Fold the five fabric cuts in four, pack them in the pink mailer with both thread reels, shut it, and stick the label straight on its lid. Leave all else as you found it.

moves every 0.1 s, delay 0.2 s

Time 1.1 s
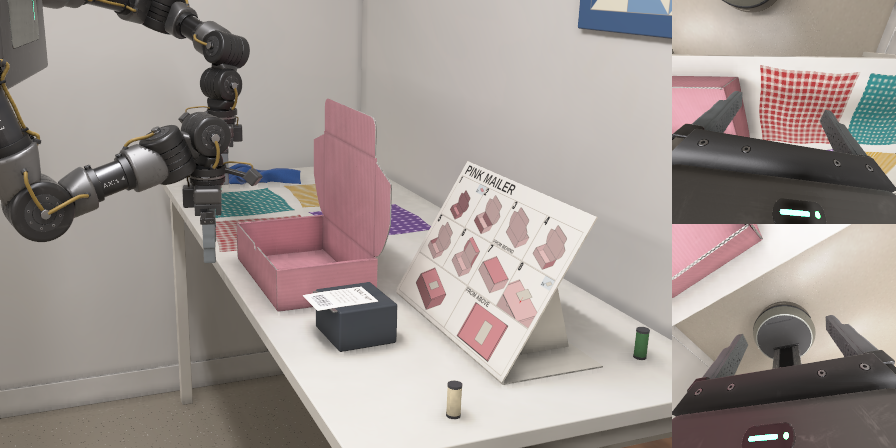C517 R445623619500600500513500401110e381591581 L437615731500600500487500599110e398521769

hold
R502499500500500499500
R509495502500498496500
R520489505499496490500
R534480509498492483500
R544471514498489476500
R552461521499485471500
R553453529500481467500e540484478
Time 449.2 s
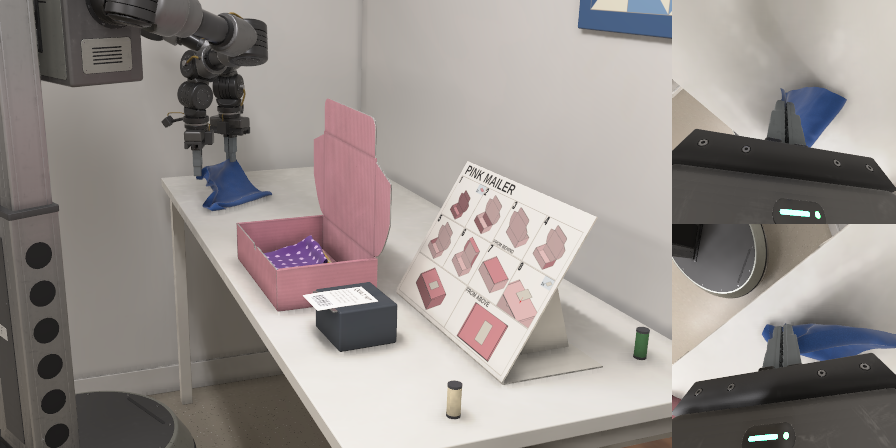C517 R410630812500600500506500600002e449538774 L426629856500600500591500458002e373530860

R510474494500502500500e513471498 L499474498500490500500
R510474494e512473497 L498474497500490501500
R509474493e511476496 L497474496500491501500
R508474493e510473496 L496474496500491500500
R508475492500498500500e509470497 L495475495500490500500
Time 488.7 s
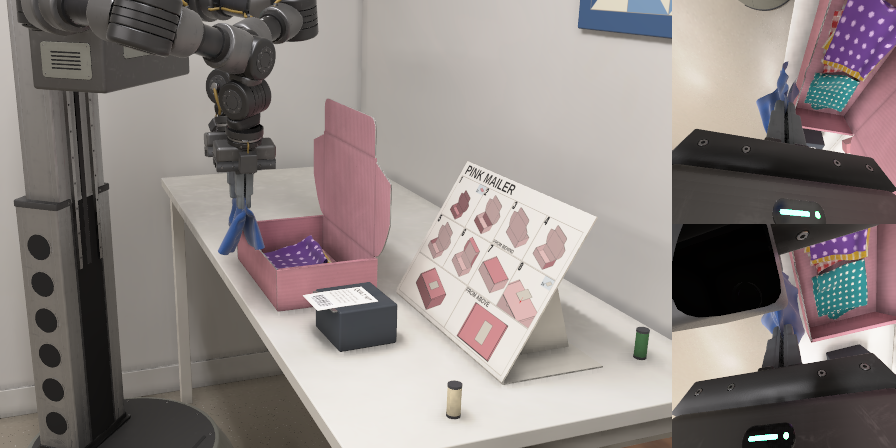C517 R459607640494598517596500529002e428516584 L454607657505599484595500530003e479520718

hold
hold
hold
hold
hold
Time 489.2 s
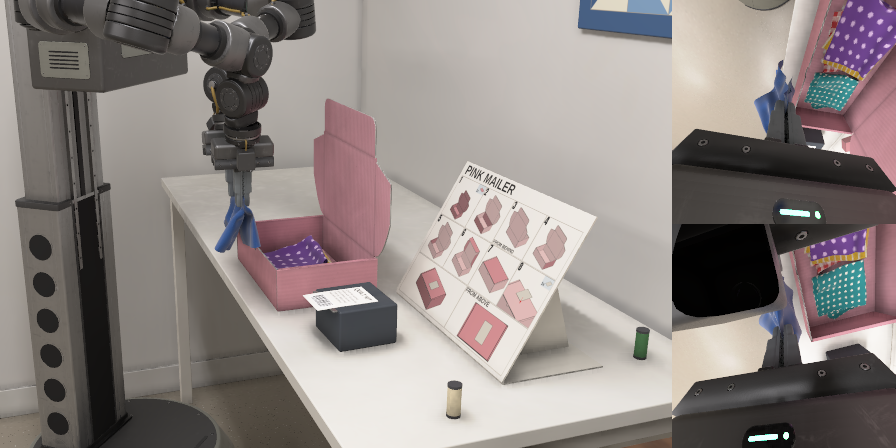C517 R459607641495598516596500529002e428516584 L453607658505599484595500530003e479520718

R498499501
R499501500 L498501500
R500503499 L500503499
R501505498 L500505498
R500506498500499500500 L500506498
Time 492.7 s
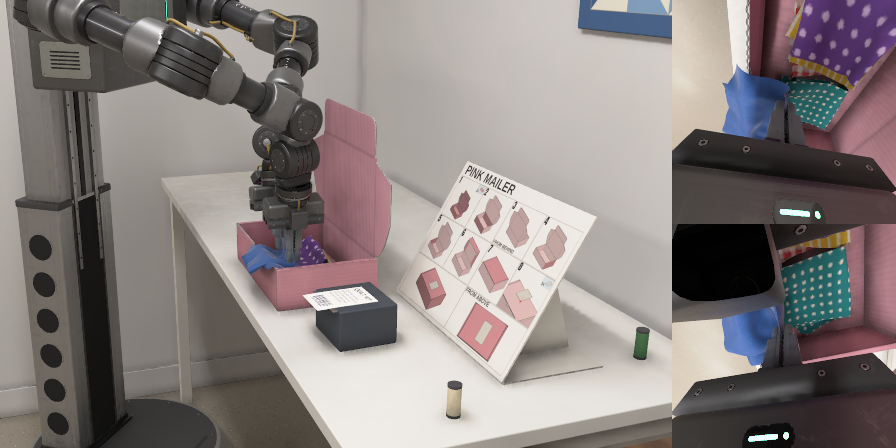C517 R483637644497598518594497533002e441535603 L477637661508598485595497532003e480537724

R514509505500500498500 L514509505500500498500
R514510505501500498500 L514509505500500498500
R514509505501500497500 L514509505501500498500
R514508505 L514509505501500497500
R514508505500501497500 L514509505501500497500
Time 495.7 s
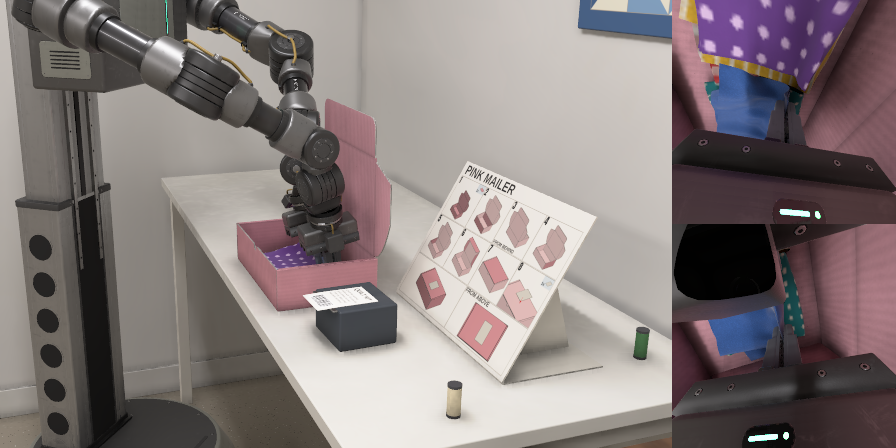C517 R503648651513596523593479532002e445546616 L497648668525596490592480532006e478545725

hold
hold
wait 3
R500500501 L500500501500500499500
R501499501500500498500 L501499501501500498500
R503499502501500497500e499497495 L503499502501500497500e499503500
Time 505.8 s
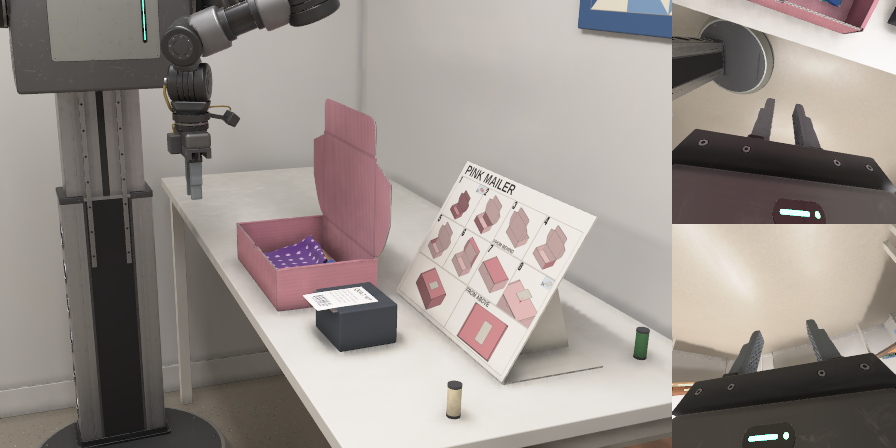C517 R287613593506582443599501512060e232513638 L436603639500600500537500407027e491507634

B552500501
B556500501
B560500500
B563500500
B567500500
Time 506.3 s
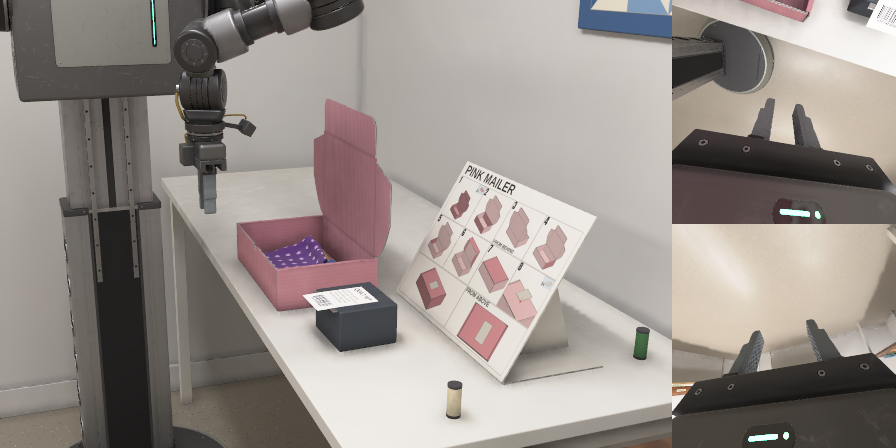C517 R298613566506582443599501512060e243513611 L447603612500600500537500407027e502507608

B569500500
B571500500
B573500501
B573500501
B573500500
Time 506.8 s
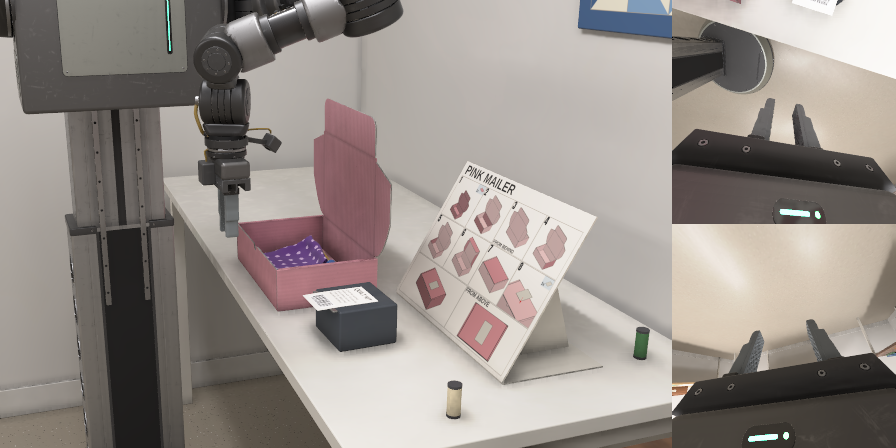C517 R314614527506582443599501512060e258513576 L463603573500600500537500407027e516507573

B574500500
B572500500
B572500500
B571500500
B569500501
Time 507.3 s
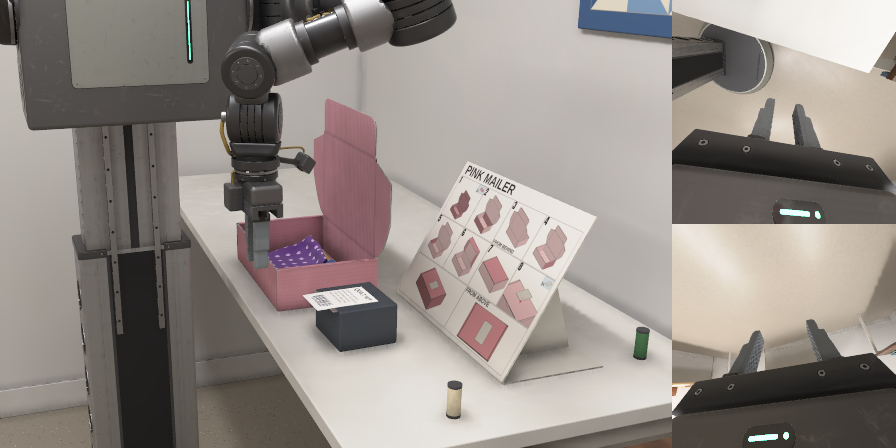C517 R328613494506582443599501512060e273513539 L477603540500600500537500407027e531507536

B566500501
B562500500
B559500500
B555500500
B551500500
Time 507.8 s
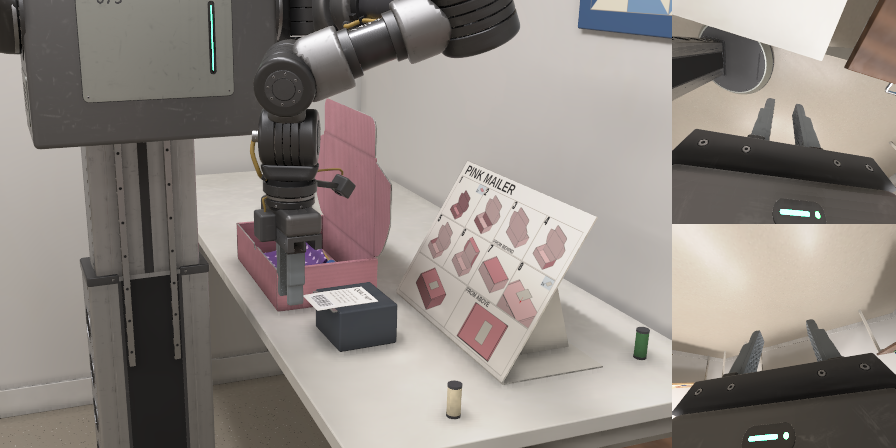C517 R341614461506582443599501512060e286513507 L490603507500600500537501407027e545507504

B546500500
B542500501
B536500500
B530500500
B525500500
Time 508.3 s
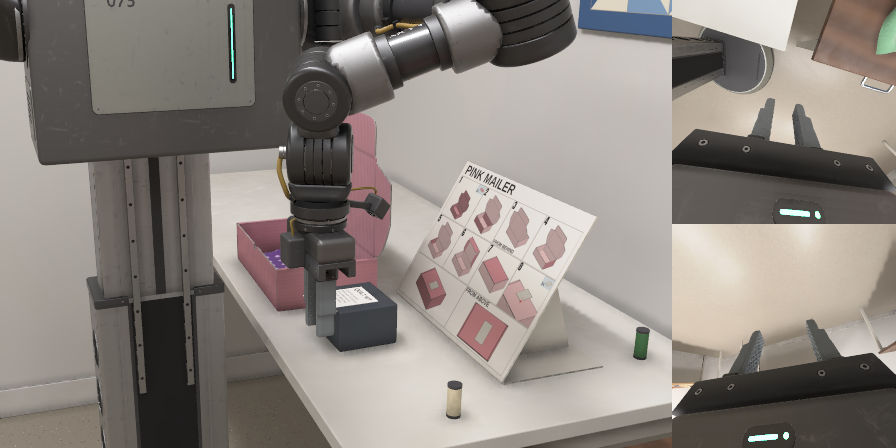C517 R350614438506582443599501512060e295513484 L499603485500600500538501407027e554507481

B519500500
B513500500
B507500500
B502500501
B500500505
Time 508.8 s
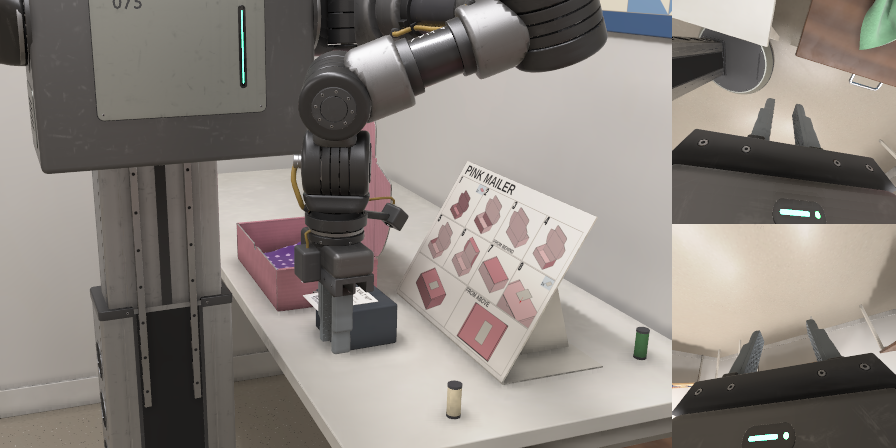C517 R354614429506582443599501512060e299513475 L503603476500600500538501407027e557507473

B500500511
B500500517
B500500523
R502500499500499500500 B500500528
B500500533
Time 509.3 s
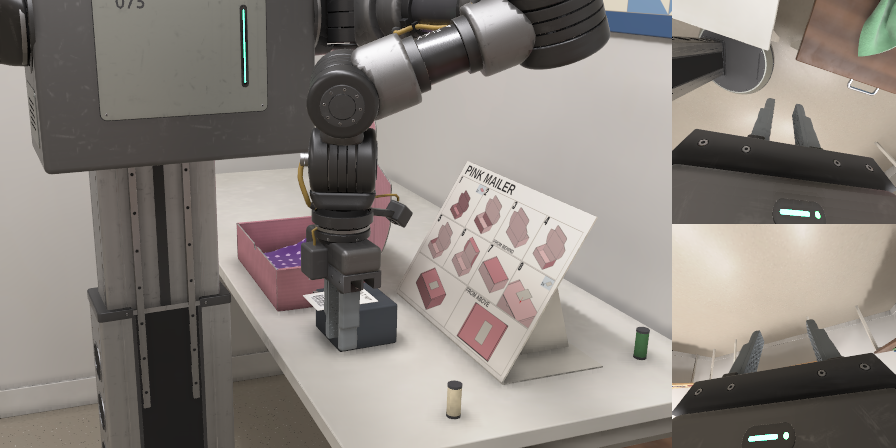C517 R359614426509582443599501517060e302513468 L506603479500600500542500409027e561507478

B500500538
L500500501 B500500544
B500500549
R501500499 B500500553
L501500501 B500500558
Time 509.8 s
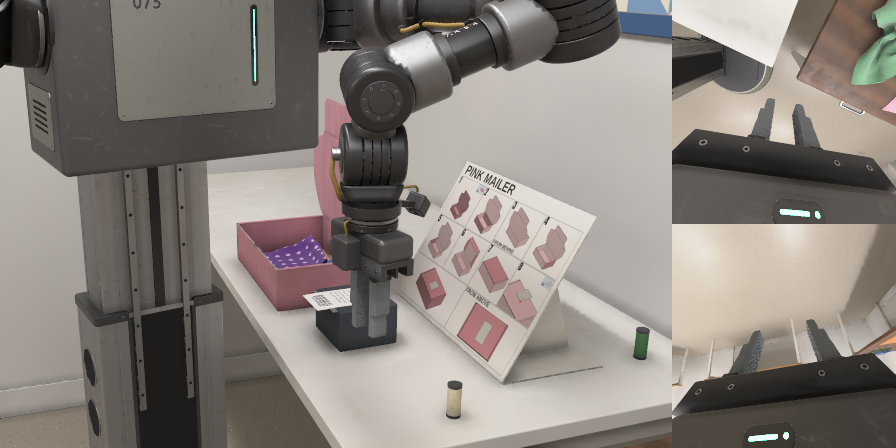C517 R381614413519582446594501534060e316513448 L516603491500600500557500418027e570507497

B500500561
B500500565
R501499501 B500500568
B500500573
B500500576
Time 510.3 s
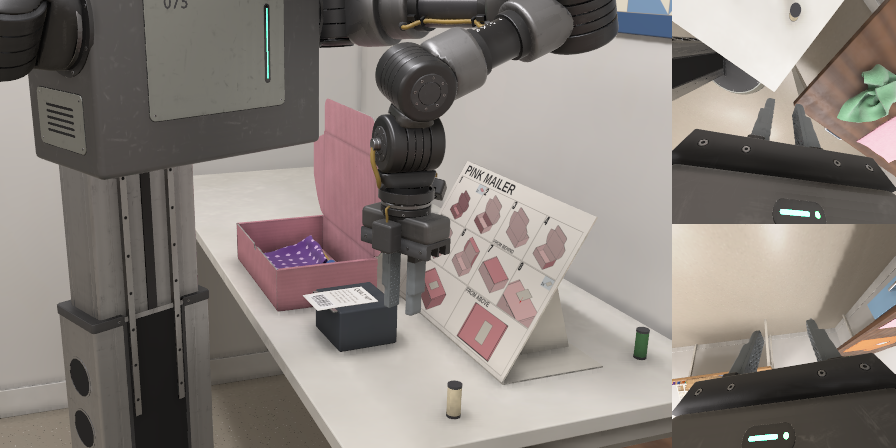C517 R416613402532582452583501556060e342513421 L528603511500600500575500434027e578507528

B500500578
B500500580
B500500583
B500500584
B500500584
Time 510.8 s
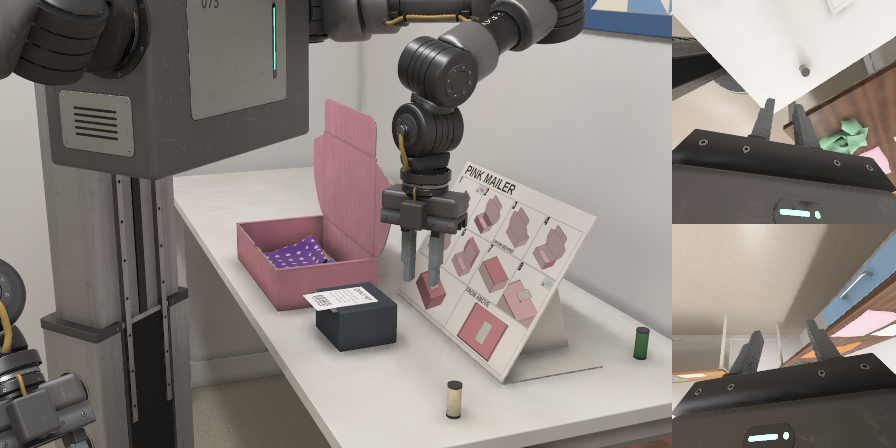C517 R460613401545582464562501578060e384513397 L534603538500600500591500459027e577507569

B500500585
R500500500 B500500587
B500500588
L500500501 B500500586
B500500586
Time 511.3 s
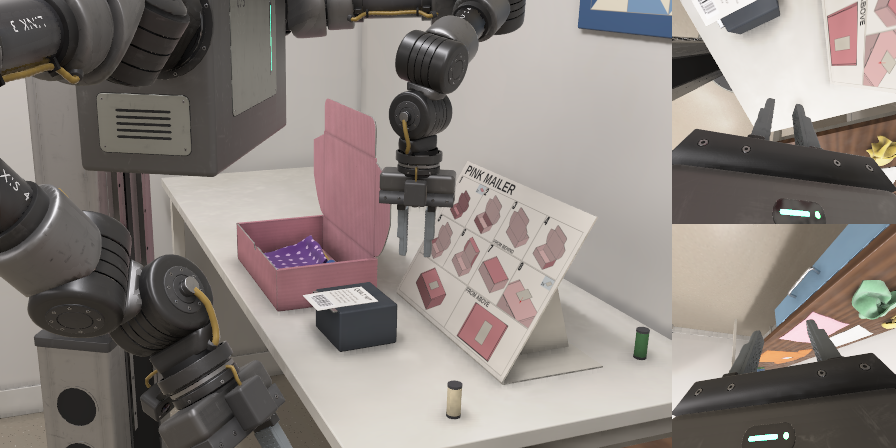C517 R501614412553582478537501593060e434513386 L533603565500600500599500487027e562507611

B500500584
B500500582
B500500581
B500500579
B500500575
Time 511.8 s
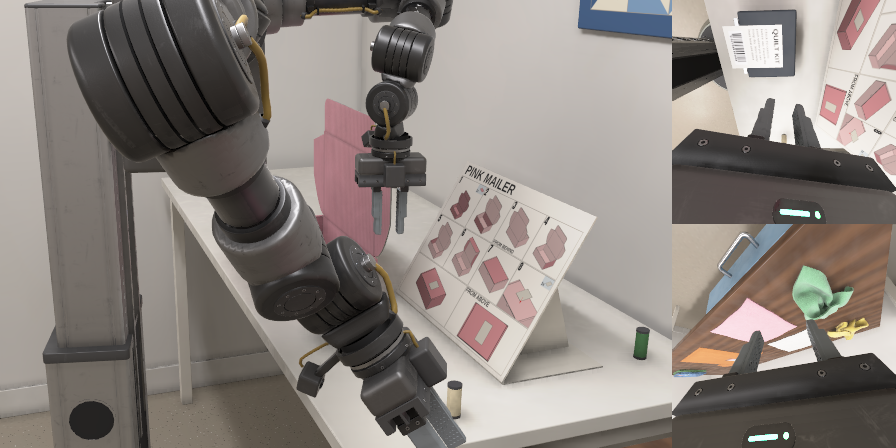C517 R540614437557582496506501600060e485513392 L522603592500600500598500519027e536507645

B500500574
B500500570
B500500566
B500500562
B500500558
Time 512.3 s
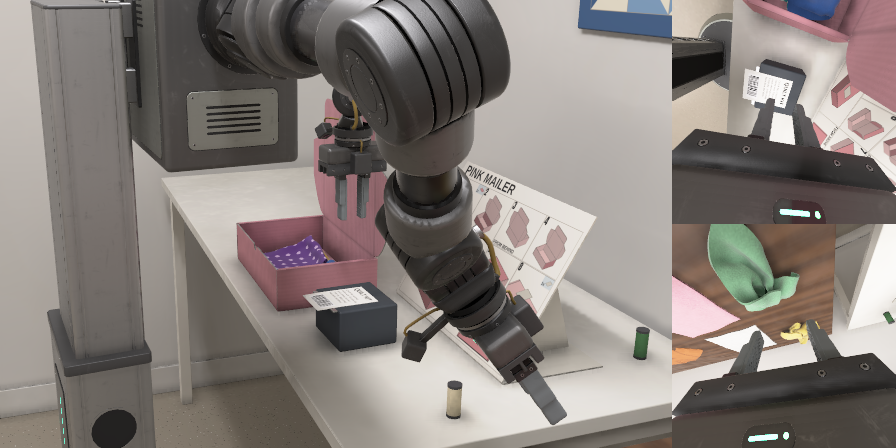C517 R566614468556582511479501598060e525513409 L507603612500600500589500545027e506507667

R499500499 B500500554
B500500550
B500500544
B500500539
L501500499 B500500535
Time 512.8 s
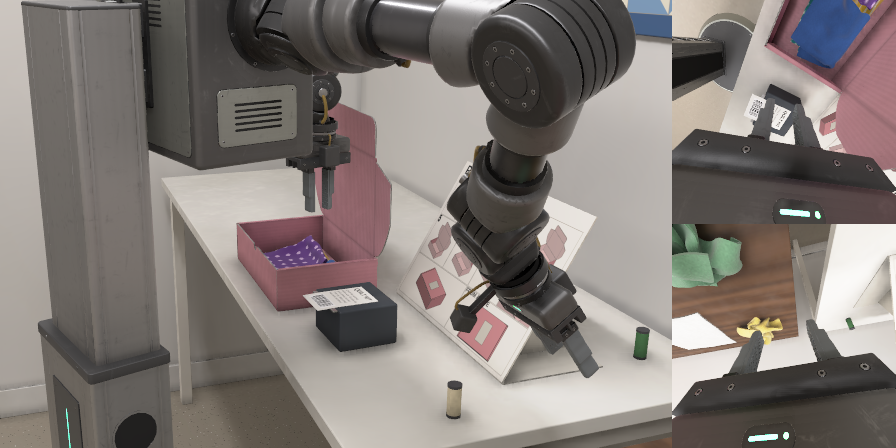C517 R579614493553582522460501592060e550513427 L492603623500600500579500562027e481507677

B500500529
B500500523
B500500518
R499500498 B500500512
B500500506
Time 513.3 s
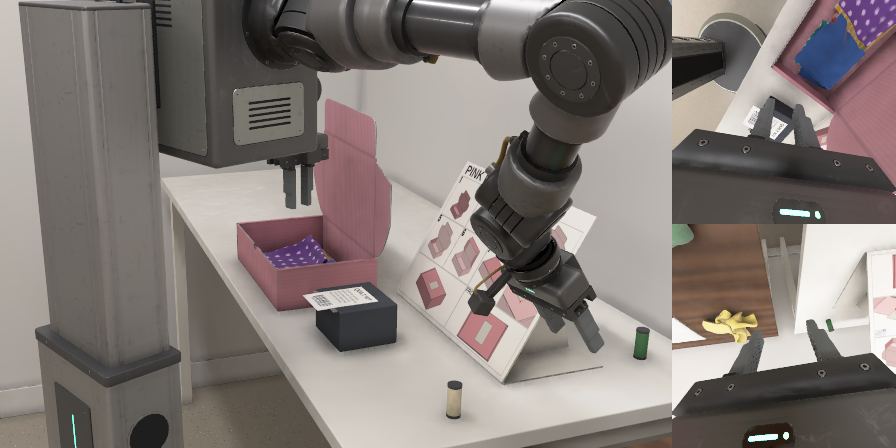C517 R584614508550582528450501587060e562513439 L484603628500600500572500570027e467508680

R500499499
hold
hold
hold
R502501502500499499500
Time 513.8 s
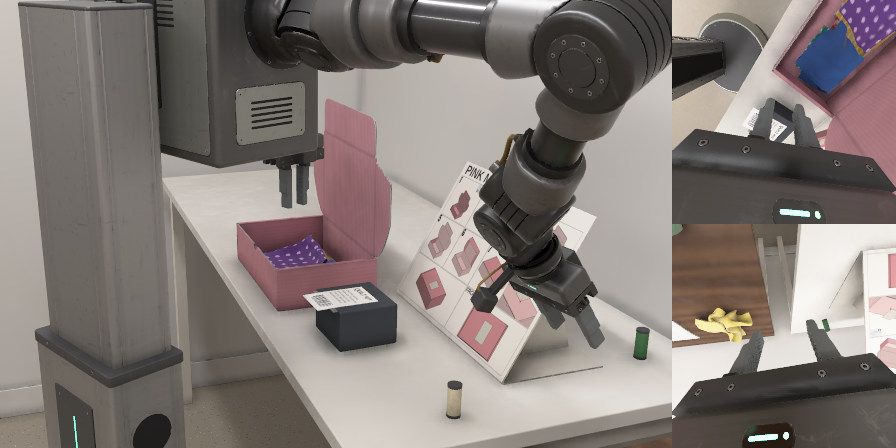C517 R584613509550582528450501587060e563513440 L484603628500600500571500570027e466508680

R505502503501498499500
R511504506502495498500
R517505510503493497500
R522507515504490495500
R526510519504488495500
R529512522505487494500
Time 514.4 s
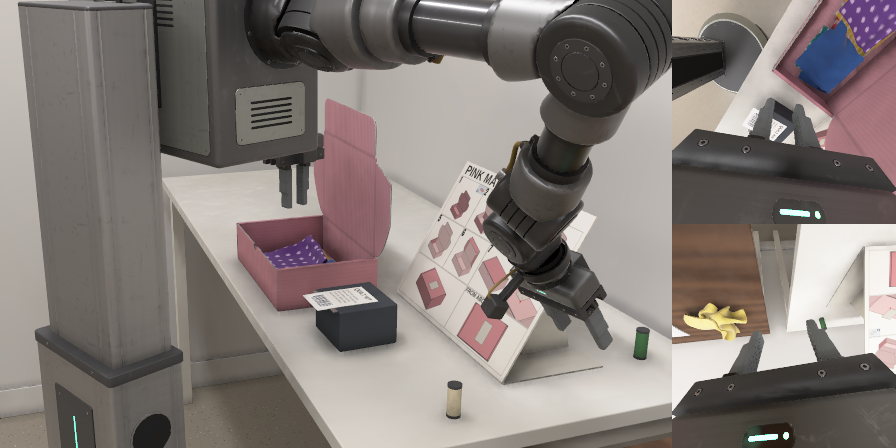C517 R590616513551578536442500581060e565515442 L484603628500600500571500570027e466507680

R531512525506487494500
R530513526505487494500
R529513527505487494500
R527513528505488495500
R525513528505489496500
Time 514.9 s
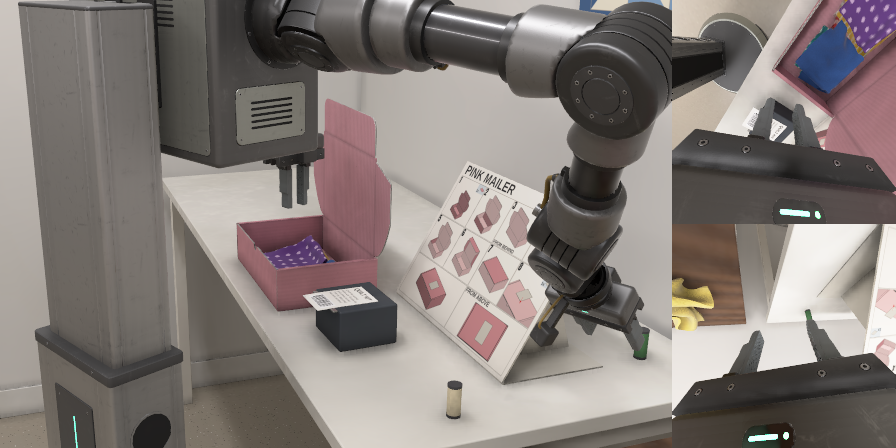C517 R605622525548570554425500566060e572522451 L484603628500600500571500570027e466507680

R523513529505490496500
R522514531505490496500e516519529
R521515532505491497500
R521514534504491497500
R519515535504491497500
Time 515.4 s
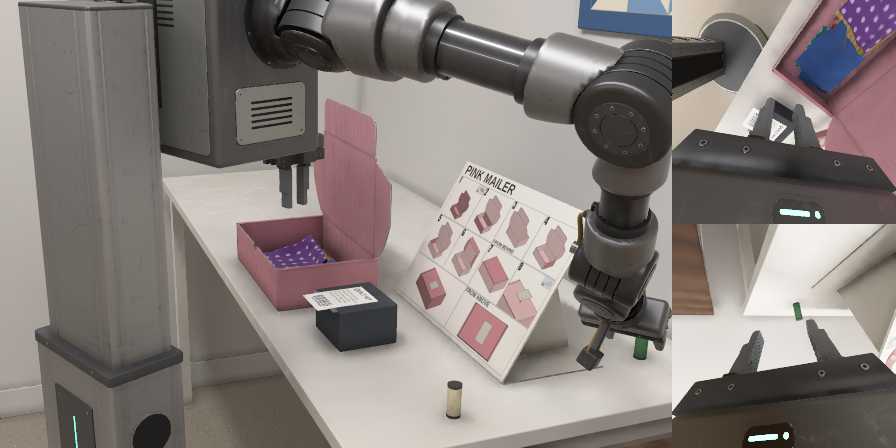C517 R617629540541561568414500551060e580532464 L484603628500600500571500570027e466507680

R518514535504492497500
R515514534504493498500
R513513532503494499500
R510511527502496499500
R508508522502497499500
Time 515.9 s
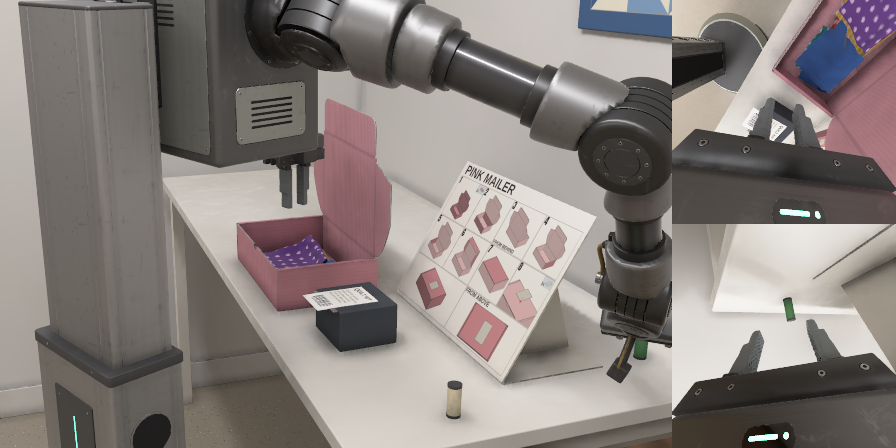C517 R625637557533555577408500539060e584543479 L484603628500600500571500570027e466507680

R505505515
R502504509501499500500
R501502504
hold
hold
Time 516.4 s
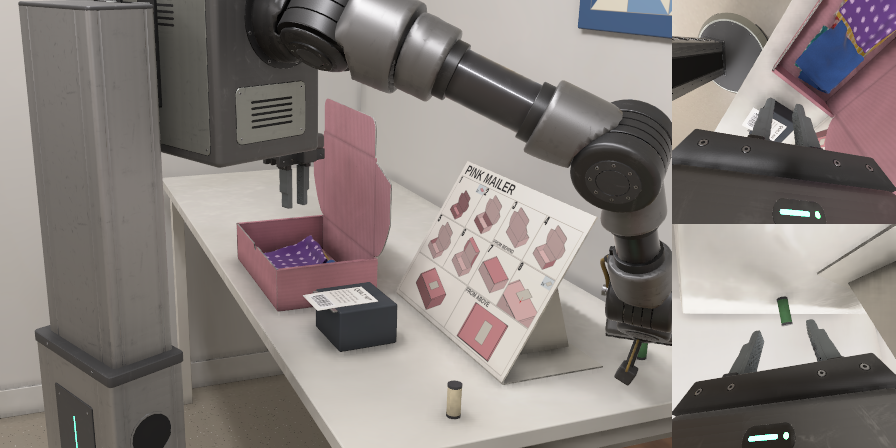C517 R628640564530553579407500536060e584548486 L484603628500600500571500570027e466507680

hold
hold
hold
R500499500
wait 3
R501501502
R501503505
R502506510
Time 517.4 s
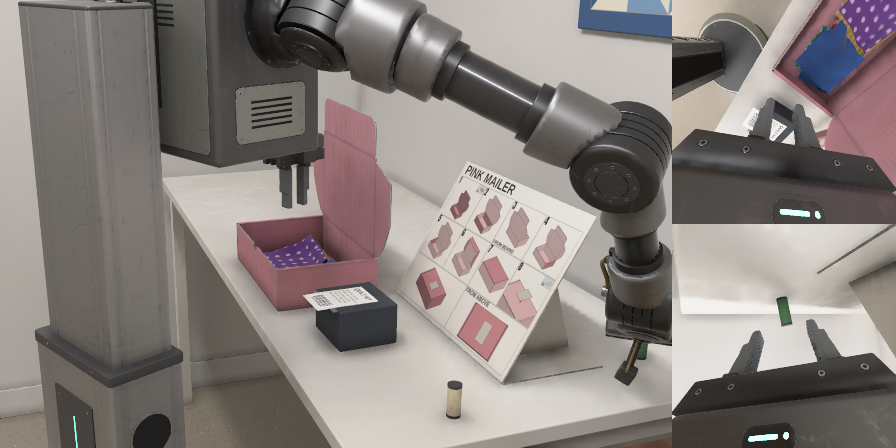C517 R628639564531553579407500536060e584548486 L484603628500600500571500570027e466507680

R504508513
R505509516
R506511517
R506511517
R506511517
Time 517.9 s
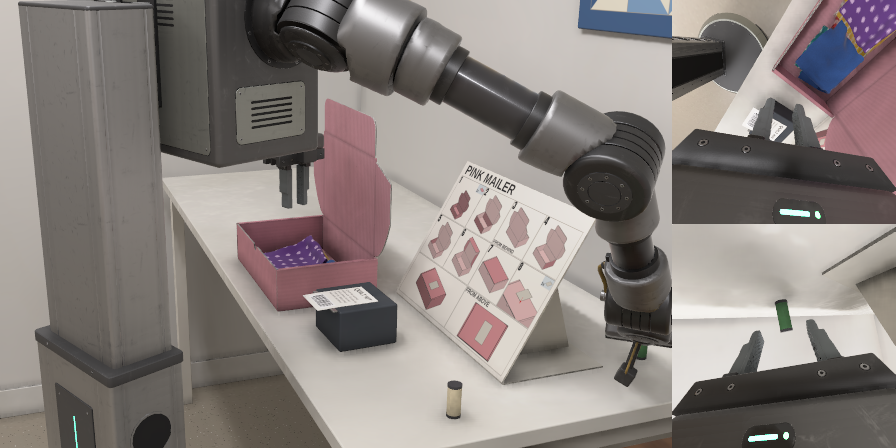C517 R631644572530553579407500536060e584553493 L484603628500600500571500570027e466507680

R506511517
R506511518
R506511516
R505510515
R504507510499500500500
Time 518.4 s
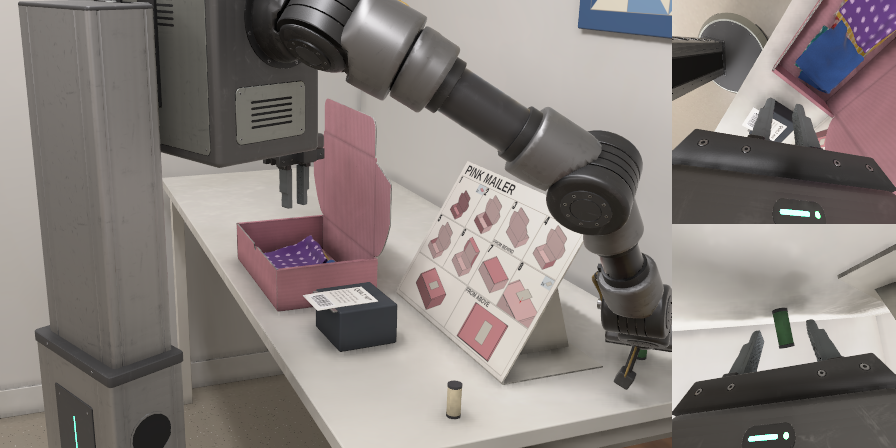C517 R633649580530553579407500536060e581561503 L484603628500600500571500570027e466507680

R503504507
hold
hold
R500500500
hold
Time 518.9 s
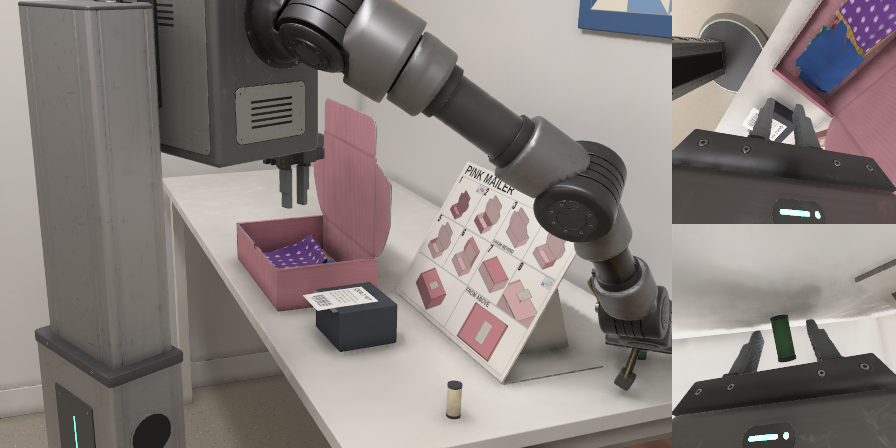C517 R635651583530553579407500536060e580564508 L484603628500600500571500570027e466507680

hold
R500499500500500500496
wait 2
R500500500500500500496
hold
R499500500500500500496
hold
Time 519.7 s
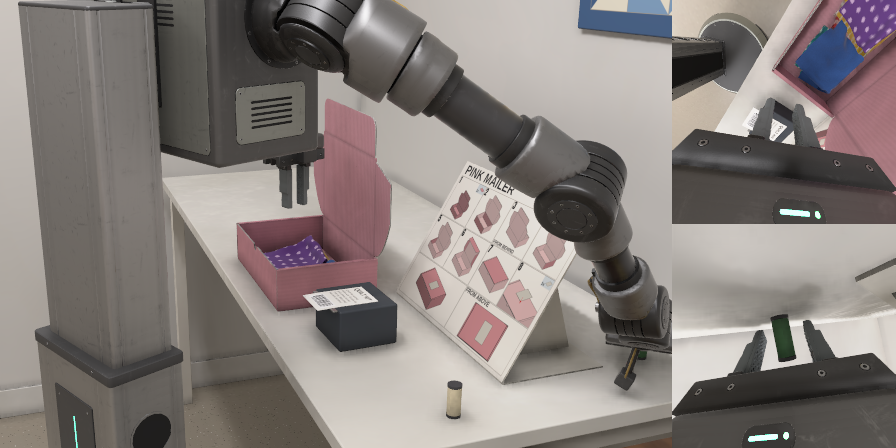C517 R635651583530553579407500536052e580564508 L484603628500600500571500570027e466507680

R500500500500500500496
hold
R500500500500500500496
hold
R500500500500500500496
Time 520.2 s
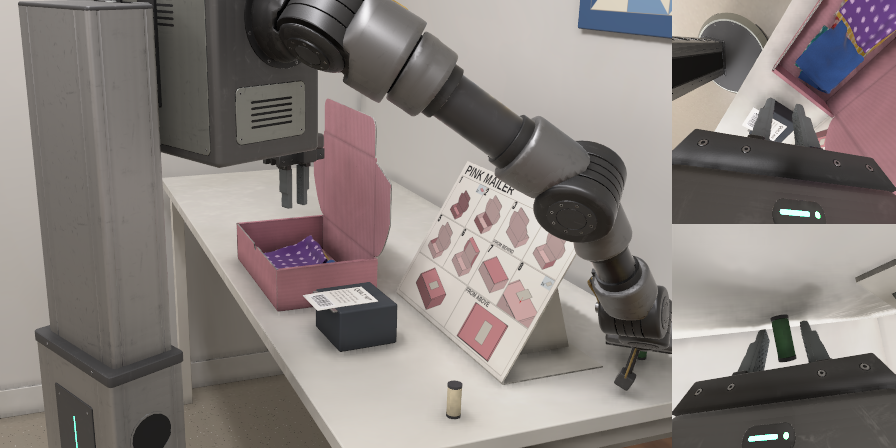C517 R635651583530553579407500536040e580564508 L484603628500600500571500570027e466507680

hold
R499499500500500500496
hold
R500500500500500500496
hold
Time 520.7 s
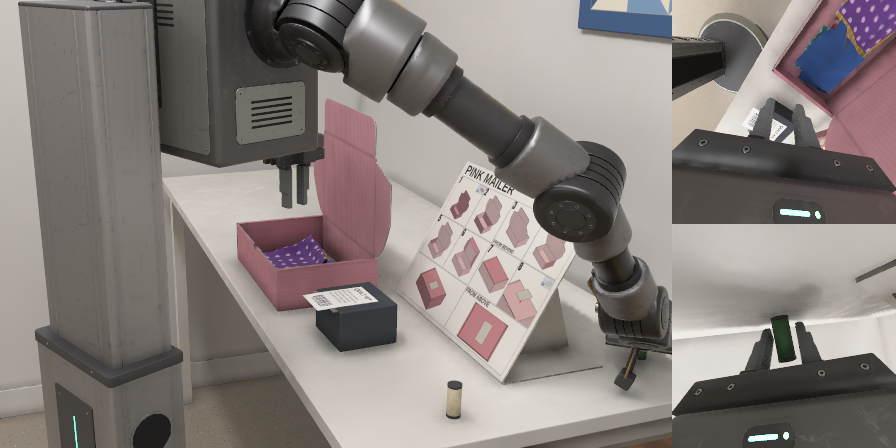C517 R635651583530554579407500536032e580564507 L484603628500600500571500570027e466507680

R500500500500500500496
hold
R500499500500500500496
hold
R500500500500500500496
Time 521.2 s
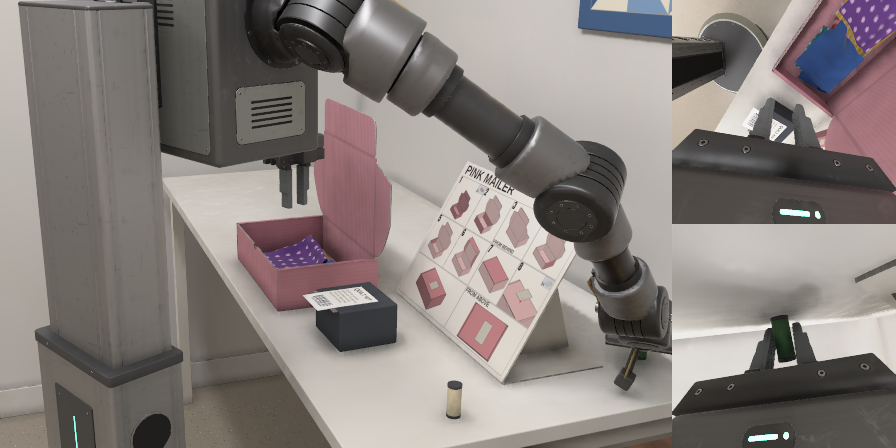C517 R635651583530554579407500536021e580564508 L484603628500600500571500570027e466507680

R500500500
R500500500500500500496
hold
hold
R499498499
R498495498
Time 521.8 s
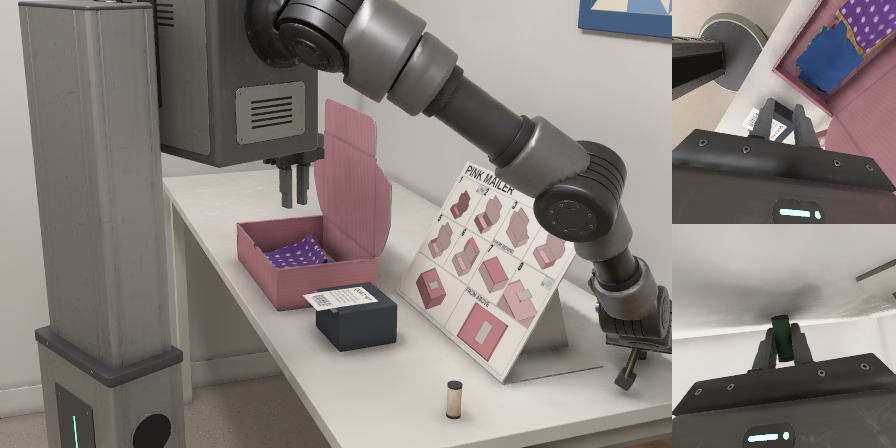C517 R635651583530554579407500536020e580564508 L484603628500600500571500570027e466507680

R498490495
R497486493
R496482488e512479483
R494480485
R492479478
